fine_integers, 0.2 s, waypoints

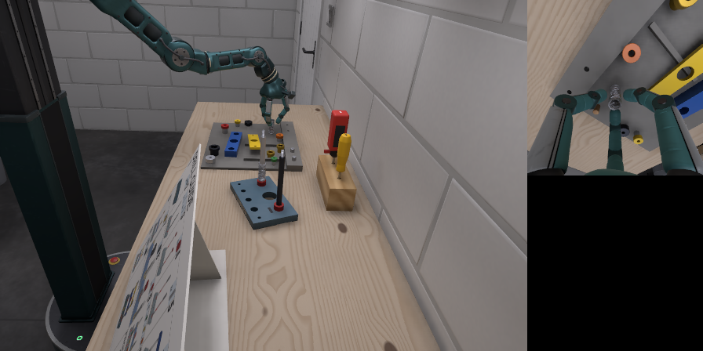R 602 227 63, 0 0 -100, -99 -17 0, 29, tips 0 -23 153, 20 12 152, -20 11 152. Base. Camera 499 -1008 547, 6 86 -51, 100 -4 4
60232,22698,6301,-24018,20190,-21,2945,0,-2301,15255,2003,1156,15217,-1986,1146,15234,0,0,0

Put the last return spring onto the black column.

60236,22701,6316,-24015,20190,-18,2207,0,-1801,15255,1603,957,15217,-1586,946,15234,15,1,1
